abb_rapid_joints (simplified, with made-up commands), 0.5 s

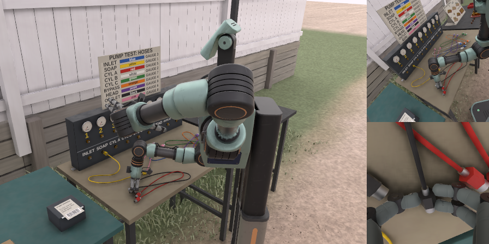R joints -3 0 101 7 -88 -103, 442 -211 3, 17 12 -98, -24 97 7, 14, tips 0 -17 129, 12 14 130, -12 15 130. L joints 2 137 135 36 49 133, 351 100 553, 4 -94 -34, -91 11 -40, 126, tips 0 102 126, 12 -103 129, -12 -103 129. Torso joints 828. Base. Camera 186 1071 981, 1 -91 -42, -100 -2 3
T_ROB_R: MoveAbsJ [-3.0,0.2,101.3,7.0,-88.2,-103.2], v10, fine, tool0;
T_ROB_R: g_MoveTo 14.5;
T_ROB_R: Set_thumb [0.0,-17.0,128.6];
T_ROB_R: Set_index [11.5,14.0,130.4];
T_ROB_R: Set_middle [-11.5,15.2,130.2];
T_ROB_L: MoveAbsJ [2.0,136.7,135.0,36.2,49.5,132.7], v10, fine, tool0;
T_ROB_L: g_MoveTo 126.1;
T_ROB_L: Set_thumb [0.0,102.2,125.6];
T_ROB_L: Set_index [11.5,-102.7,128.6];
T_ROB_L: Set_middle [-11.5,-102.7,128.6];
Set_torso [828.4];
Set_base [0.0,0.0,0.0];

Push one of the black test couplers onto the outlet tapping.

T_ROB_R: MoveAbsJ [-1.3,10.1,108.5,13.1,-94.3,-87.1], v200, fine, tool0;
T_ROB_R: g_MoveTo 0.0;
T_ROB_R: Set_thumb [0.0,-8.5,124.3];
T_ROB_R: Set_index [11.5,6.0,126.9];
T_ROB_R: Set_middle [-11.5,7.1,126.2];
T_ROB_L: MoveAbsJ [1.9,137.1,135.1,36.6,49.6,132.4], v10, fine, tool0;
T_ROB_L: Set_thumb [0.0,101.9,125.3];
T_ROB_L: Set_index [11.5,-102.6,128.4];
T_ROB_L: Set_middle [-11.5,-102.6,128.4];
Set_base [0.0,0.1,0.0];
